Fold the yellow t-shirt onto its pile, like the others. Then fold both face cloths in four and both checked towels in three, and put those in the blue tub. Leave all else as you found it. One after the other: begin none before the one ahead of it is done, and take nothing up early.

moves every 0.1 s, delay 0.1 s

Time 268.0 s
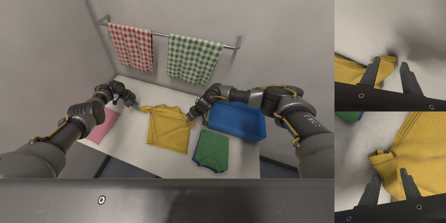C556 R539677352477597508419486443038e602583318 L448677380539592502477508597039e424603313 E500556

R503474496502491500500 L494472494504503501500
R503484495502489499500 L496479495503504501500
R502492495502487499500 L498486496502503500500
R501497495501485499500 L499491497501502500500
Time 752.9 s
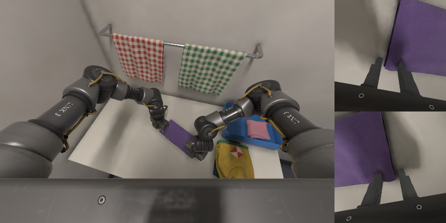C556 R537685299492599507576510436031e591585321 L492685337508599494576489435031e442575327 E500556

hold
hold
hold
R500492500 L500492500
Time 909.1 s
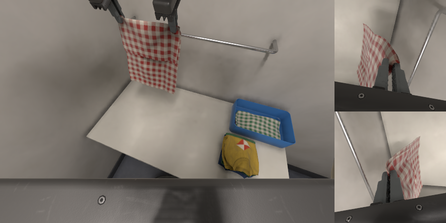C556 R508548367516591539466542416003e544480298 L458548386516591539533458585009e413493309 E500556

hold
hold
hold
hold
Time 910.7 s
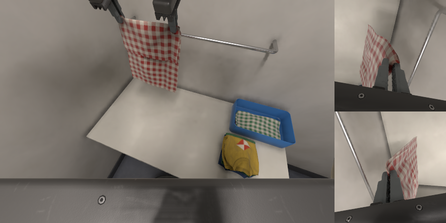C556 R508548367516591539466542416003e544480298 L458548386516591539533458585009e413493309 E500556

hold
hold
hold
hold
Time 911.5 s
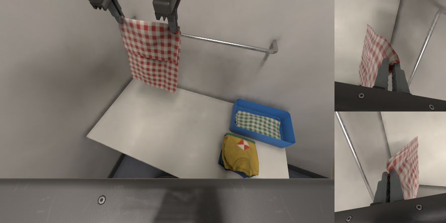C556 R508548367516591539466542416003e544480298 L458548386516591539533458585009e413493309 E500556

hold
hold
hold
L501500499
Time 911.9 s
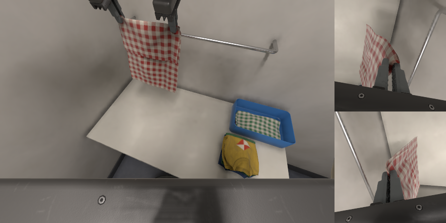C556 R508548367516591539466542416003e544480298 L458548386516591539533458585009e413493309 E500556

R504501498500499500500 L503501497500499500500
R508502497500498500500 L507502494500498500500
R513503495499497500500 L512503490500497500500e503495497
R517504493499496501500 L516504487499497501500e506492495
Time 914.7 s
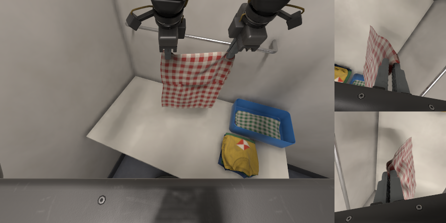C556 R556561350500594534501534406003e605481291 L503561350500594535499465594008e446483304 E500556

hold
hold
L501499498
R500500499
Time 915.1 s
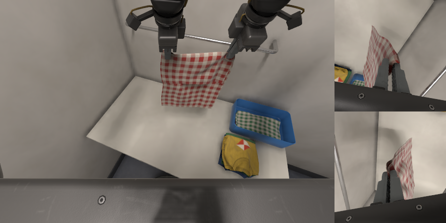C556 R556561350500594534500534406003e605481291 L503562350500594535499465594008e446483304 E500556

hold
hold
R500499499
hold
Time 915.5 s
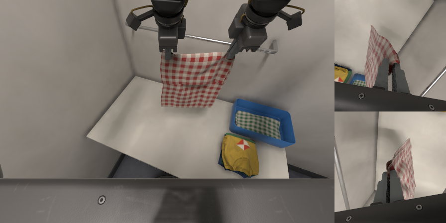C556 R556562350500594534500534406003e605481291 L503561349500594535499465594008e446483304 E500556

hold
B500500498
B500500490
B500500479
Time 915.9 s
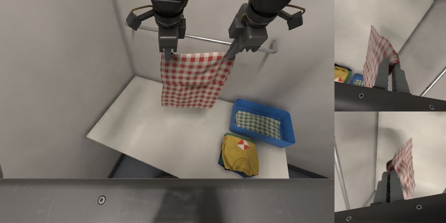C556 R556561350500594534500534406003e606481290 L503561349500594535499465594008e447483304 E500556

B500500467
R503500499 L503499499 B500500456
L504499499 B500500446
B500500438
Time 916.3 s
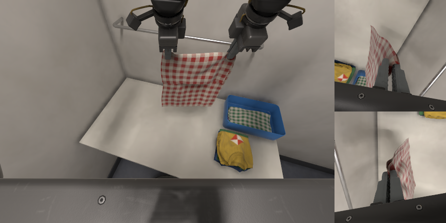C556 R556561350500594534500534406003e607481288 L503561349500594535499465594008e449483305 E500556

R501500499 L501500499 B500500431
B500500427
B500500424
R501499499 B500500423
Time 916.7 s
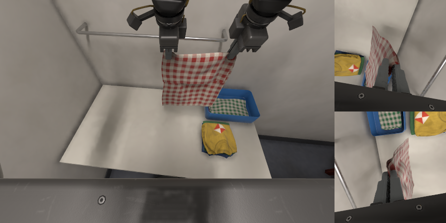C556 R556562349500594534500534406003e608481288 L503561349500594535499465594009e449483305 E500556

B500500424
B500500426
B500500429
B500500437
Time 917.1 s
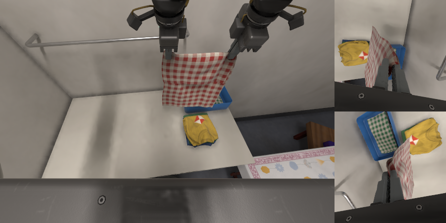C556 R557561349500594534501534406003e607481288 L503561349500594534499466594009e448483305 E500556

R498500500 B500500444
B500500453
B500500463
L498500500 B500500473
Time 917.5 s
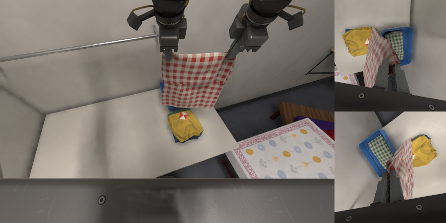C556 R556562350500594534500534406003e606481290 L503561349500594535499465594009e447483305 E500556

R498499500 L498500500 B500500485
R497499500 L497500500 B503500496
B514500500
R498501502 B530500501
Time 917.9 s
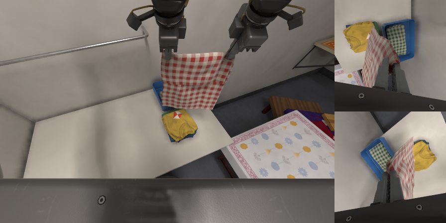C556 R556561350500594534500534406003e605481293 L503561349500594535499465594009e446484306 E500556

L500502506 B543500501
B550500500
B548500500
B540500500
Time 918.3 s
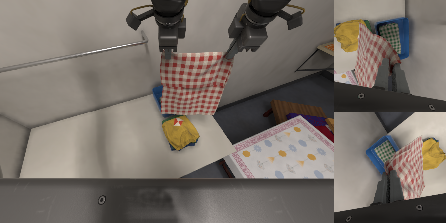C556 R556562350500594534500534406003e605481293 L503561349500594534499466594009e446483306 E500556

B525500500
hold
hold
R500495487502500500500
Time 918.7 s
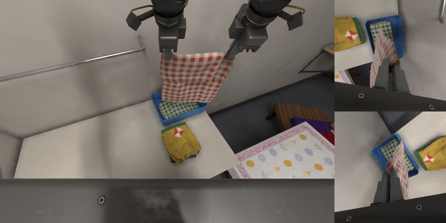C557 R556562348500594533500533406003e606480286 L503562347500594534499466594009e446483299 E500556

hold
hold
hold
hold
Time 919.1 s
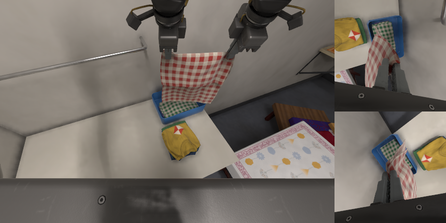C556 R556561350500594535500535406003e605481292 L503561349500594535499465594009e446484305 E500556

hold
hold
hold
hold
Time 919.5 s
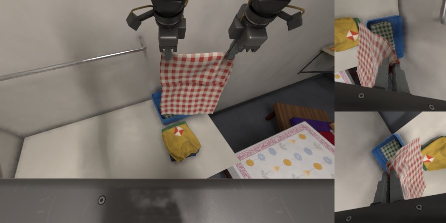C556 R556561350500594534501534406003e605481291 L503561349500594535499465594009e446483304 E500556

hold
hold
hold
hold
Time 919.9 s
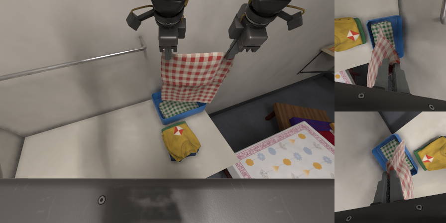C556 R556562350500594534500534406003e605481290 L503562349500594534499466594009e446483303 E500556

L500499497
hold
hold
R500501502
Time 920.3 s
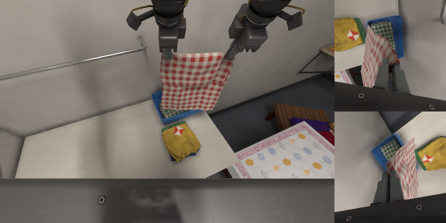C556 R556561350500594534500534406003e605481291 L503561349500594535499465594009e446484305 E500556

hold
hold
hold
hold
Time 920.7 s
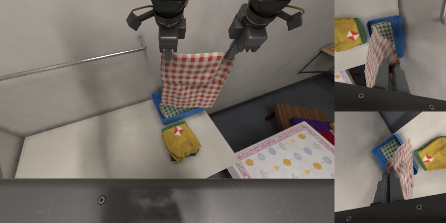C556 R556562350500594534500534406003e605481291 L503562349500594535499465594009e446483304 E500556

hold
hold
hold
hold
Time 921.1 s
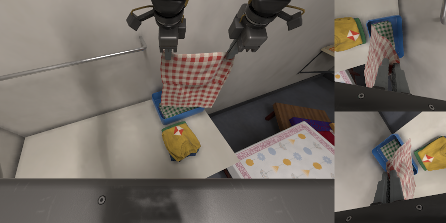C556 R556562350500594534500534406003e605481291 L503561349500594535499465594009e446483304 E500556

hold
hold
hold
hold
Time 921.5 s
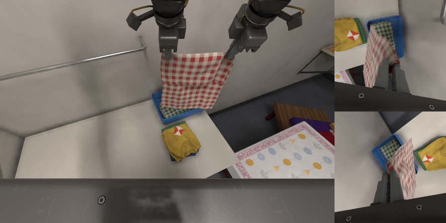C556 R556562350500594534501534406003e605481291 L503561349500594535499465594009e446483304 E500556

hold
hold
hold
hold
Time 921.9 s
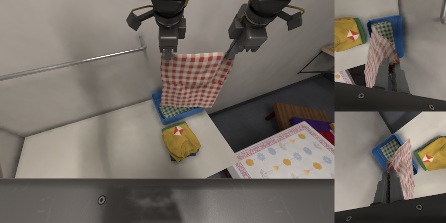C556 R556562350500594534501534406003e605481291 L503561349500594535499465594009e446483304 E500556

hold
hold
hold
hold
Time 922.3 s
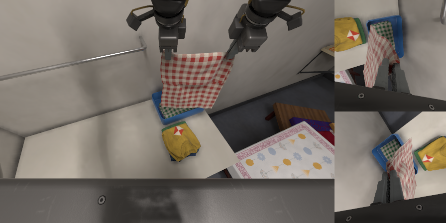C556 R556562350500594534501534406003e605481291 L503561349500594535499465594009e446483304 E500556

hold
hold
hold
hold
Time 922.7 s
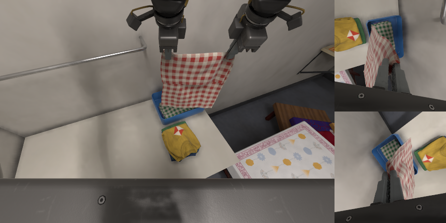C556 R556562350500594534500534406003e605481291 L503561349500594535499465594009e446483304 E500556

hold
hold
hold
hold
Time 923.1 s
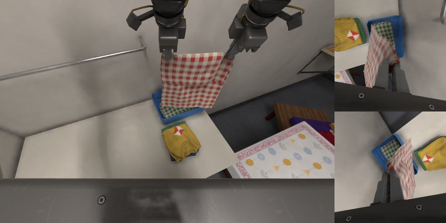C556 R556562350500594534500534406003e605481291 L503561349500594535499465594009e446483304 E500556

hold
R500500500
R500501503500499500500 L499501501500499500500
R500502507500498500500 L499502503499498500500
R499504511499497500500 L500504505499497500500
R499506514499496500500 L500506506499496500500
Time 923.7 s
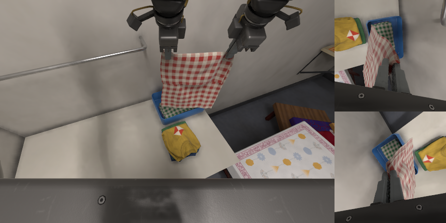C556 R556563353499594534503534406003e605482293 L503562351499594534497466594009e447484305 E500556

R499507517499495500500 L500507508499495500500
R499508518499494500500 L500508508499494500500
R499508518499494500500 L500509507499494500500
R499509517499495500500 L499510507499494500500
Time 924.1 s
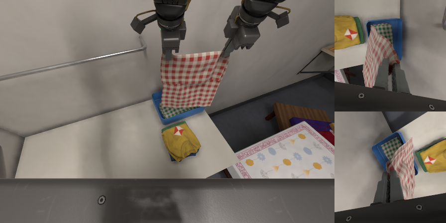C556 R555566360496595532511532406003e603486298 L503566354496595532489468594009e450487307 E500556

R498510517500495500500 L499510507499495500500
R498511517500494500500 L500511507499495500500
R498511517499494500500e497515515 L500511507499495500500
R499511517499495499500e496515515 L500511507499495500500
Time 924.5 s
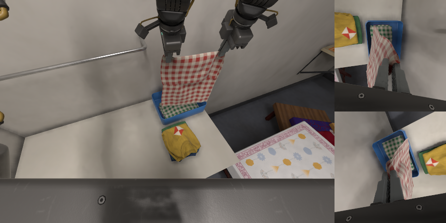C556 R555571368494595530519530407003e602491303 L503571357494595530482469593009e453491310 E500556

R499511516499495499500 L501511508499495500500
R498511516499495500500 L500511507499495500500
R498512516499495500500 L500512506499495499500
R498511516499495500500 L501512507499495499500
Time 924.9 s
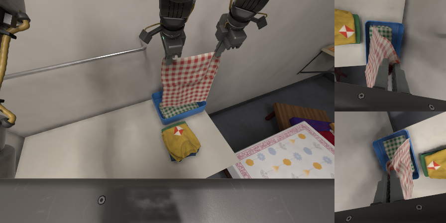C556 R554576375492596527526528408003e599496309 L503576360492596528474471592009e455495312 E500556

R497512516499495500500 L501512507499495500500
R498512515500495500500e494515513 L500512507499495500500
R498511514500496500500e495515512 L501511507499495500500
R499510513499496500500 L501510506500496499500
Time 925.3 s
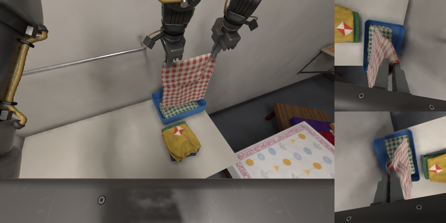C556 R553581382490596525533527410003e596501314 L503581363490596525467473590009e458500314 E500556

R498507509 L501507504500497499500
R498505506500498499500 L499505502500498500500
R499502503
hold
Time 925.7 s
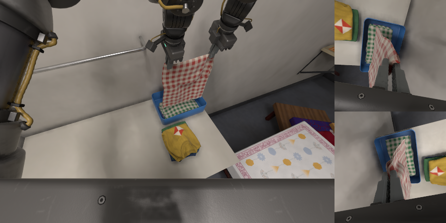C556 R553584385490597524536526411003e593504316 L503584365490596525464473589009e460502315 E500556

hold
L501500500
hold
R499500501
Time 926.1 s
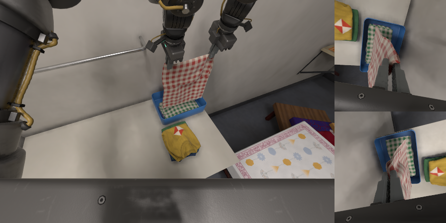C556 R553584385490597524536526411003e593504316 L503584365490596525464473589009e459502316 E500556

hold
hold
hold
L500499500499500500500
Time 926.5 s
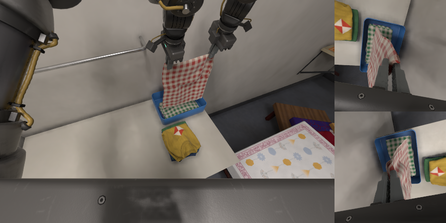C556 R553584385490597524536526411003e593504316 L503584365490596525464473589009e460502315 E500556

hold
hold
hold
hold
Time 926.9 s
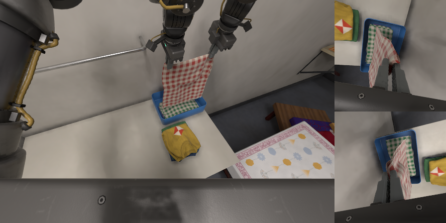C556 R553584385490597524536526411003e593504316 L503583365490597524464474590009e460502315 E500556

L500500499
hold
hold
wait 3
R500502500 L500502500
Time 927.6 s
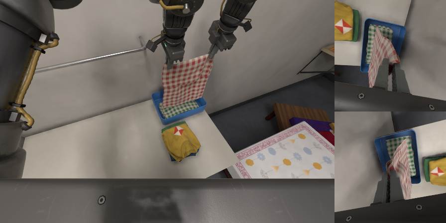C556 R553584385490597524536526411003e593504316 L503584365490596524464474590009e460502315 E500556

R500505499 L500506500
R500509499 L501509500
R501512499 L501511499
R501514499 L501514499499499499500
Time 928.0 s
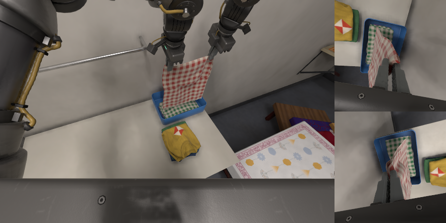C556 R553587385490596524536526411003e594506317 L504587365490596524464474590009e460504317 E500556

R501515499 L500515500
R500516500 L500516500
R500516500 L500516500e501507503
R500516500 L500516500e502507503
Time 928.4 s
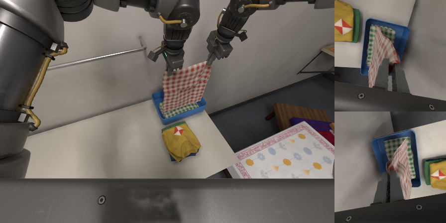C556 R553594385490597524536526411003e595510319 L504594365490597523463475589009e460508319 E500556

R500516499 L500515499e501508504
R500515499 L499516499e500509504
R500515500 L499515501
R498514504 L498514504
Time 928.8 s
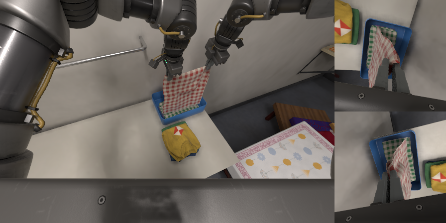C556 R553601385490597524536526410003e595514320 L504601365490597523463475590009e460512320 E500556

R497514507501499501500 L497514506501500500500
R496514508e499517507 L496514508
R496512509501500500500e497517507 L496512510501500501500
R496512510e494513506 L497512510502500501500
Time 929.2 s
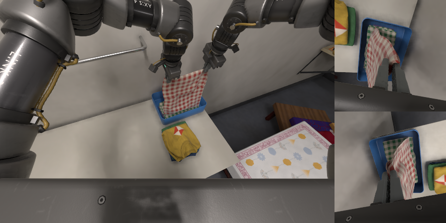C556 R551607388490596525536527411003e594520323 L502607368490596524463474589009e460516322 E500556

R496512510502500501500e495510505 L496512509
R496511510 L496511509502500500500
R496511509502500501500 L495511510502500501500
R495511510503500501500 L495511511502501501500
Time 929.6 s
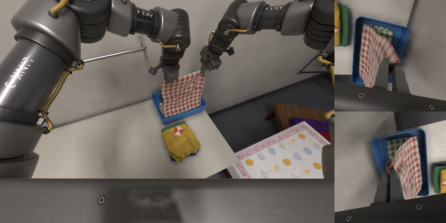C556 R550612393488595527536530412003e591525325 L500612373489596527463471588009e461521323 E500556

R496511511 L496511511502501501500
R496510511502500500500 L496511510502500501500
R495510511502500501500 L496510511502500501500e498515504
R495510511502500501500 L495510511502500500500
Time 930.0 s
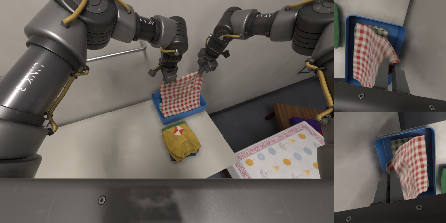C556 R548617397487594530536533413003e588529327 L499617377488595530465468588009e461526325 E500556

R495510511502500501500 L495510511502500500500
R495510512502500501500 L495509512502500501500
R496509512503500501500 L495509512502500501500
R496509511 L496510511502500501500e500513502
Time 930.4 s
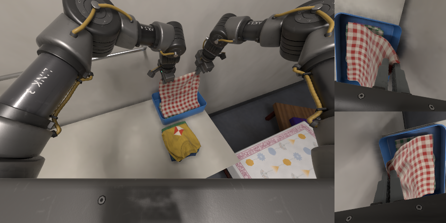C556 R546622403486593533535536414003e585534329 L496621383487594532465465587009e462531326 E500556

R495509511502500500500 L496510511502500501500e500517503
R494510511503500501500 L495509512503500501500
R495510512503500501500 L494509512503500501500
R495509512503500501500 L495510511503500501500
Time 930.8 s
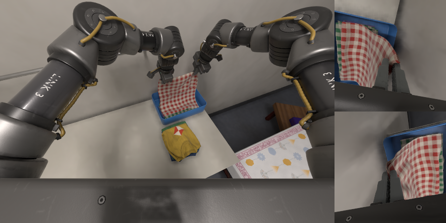C556 R544626408485592536535539415003e581539330 L494626388485592535465462586009e462537327 E500556

R495509511503500501500 L496510511503500501500
R496509512503500501500 L495509512503500501500e499517502
R495509512503500501500 L495509512503500501500e498519502
R494509513503500501500 L494509512503500501500e501517501
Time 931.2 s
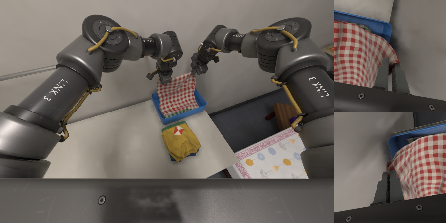C556 R541630413483590540534543417003e576545331 L492630393484591539466458584009e462544327 E500556

R495509512503500501500e491517501 L495509512503500501500e502517501
R495509512504500501500 L495509512503500501500
R496509511503501501500 L496509511503500501500
R496508511503500501500 L496507511503500501500
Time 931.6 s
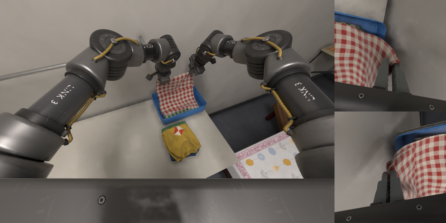C556 R539634418482588544533547418003e571552331 L490634398482589543467454582008e464550327 E500556

R496506510503500501500 L496507510503500501500e503514499
R496505507502500501500 L497505508e502514499
R497503506 L498504505
R499502503501500500500 L499501502501500500500
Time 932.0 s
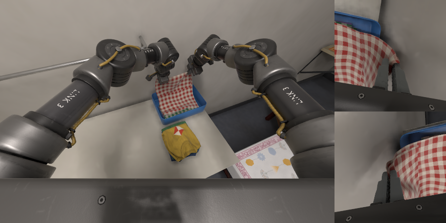C556 R538636422481587546533550420003e567557331 L489636402482587545467451581008e465555326 E500556

hold
hold
L500500500
R500499500
hold
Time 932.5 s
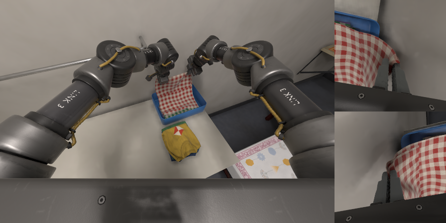C556 R538637422481587546533550420003e567557331 L489637402482587546467451581008e465555327 E500556

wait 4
L499500500
hold
hold
hold
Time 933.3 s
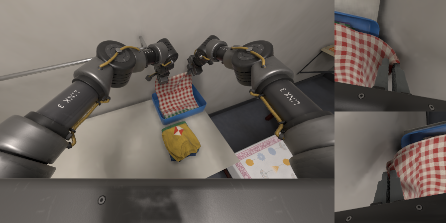C556 R538637422481587546533550420003e567557331 L488637402482587546467451581008e464555327 E500556

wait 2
R500499500 L500498500
R500497501 L500497501
R499495501 L500496501501500501500
R499495501501500501500 L500494501
R499494502 L499493501501500500500
